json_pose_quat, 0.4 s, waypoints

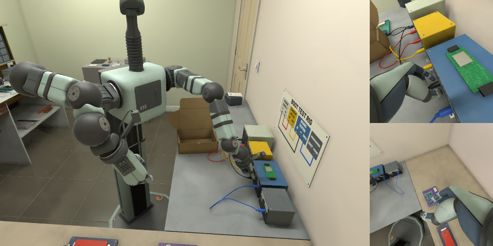R 483 -299 384, -37 65 -67, 81 -13 -57, 13, tips 12 22 104, 12 59 105, 5 36 62, -8 34 56. L 573 237 54, 53 14 -83, 67 -67 32, 13, tips 12 -21 104, 13 -58 105, 5 -36 61, -9 -34 55. Base. Camera 866 -567 788, -59 64 -49, 73 68 1
{"right": {"position": [0.483, -0.299, 0.384], "rotation": [0.406, -0.752, -0.517, -0.036], "gripper": 0.013, "thumb": [0.012, 0.022, 0.104], "index": [0.012, 0.059, 0.105], "middle": [0.005, 0.036, 0.062], "ring": [-0.008, 0.034, 0.056]}, "left": {"position": [0.573, 0.237, 0.054], "rotation": [0.052, 0.867, 0.406, 0.284], "gripper": 0.013, "thumb": [0.012, -0.021, 0.104], "index": [0.013, -0.058, 0.105], "middle": [0.005, -0.036, 0.061], "ring": [-0.009, -0.034, 0.055]}, "base": [0.000, 0.000, 0.000]}

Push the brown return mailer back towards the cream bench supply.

{"right": {"position": [0.483, -0.300, 0.384], "rotation": [0.407, -0.752, -0.517, -0.036]}, "left": {"position": [0.552, 0.219, 0.072], "rotation": [0.062, 0.881, 0.371, 0.286], "gripper": 0.014, "middle": [0.005, -0.036, 0.063]}}
